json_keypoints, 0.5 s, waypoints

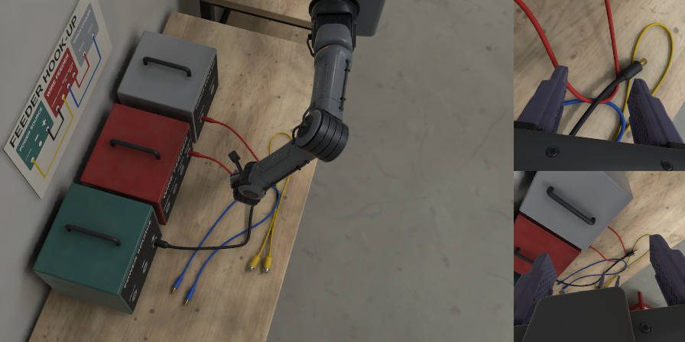R 454 60 552, 2 13 -99, -81 -57 -9, 94. L 240 457 135, 3 -63 -78, -94 -28 19, 59. Base. Camera 205 1256 1913, 1 -41 -91, -100 -6 2
{"right": {"points": [452.0, 44.3, 670.9, 500.7, 92.4, 557.0, 408.0, 26.9, 546.8]}, "left": {"points": [236.3, 532.3, 228.8, 202.9, 446.0, 142.8, 277.3, 468.4, 127.8]}, "base": [0.0, 0.0, 0.000]}

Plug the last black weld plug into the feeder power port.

{"right": {"points": [451.9, 44.3, 671.0, 500.7, 92.3, 557.1, 407.9, 26.8, 546.9]}, "left": {"points": [167.4, 466.8, 175.4, 133.5, 390.3, 80.7, 212.4, 396.5, 80.5]}}
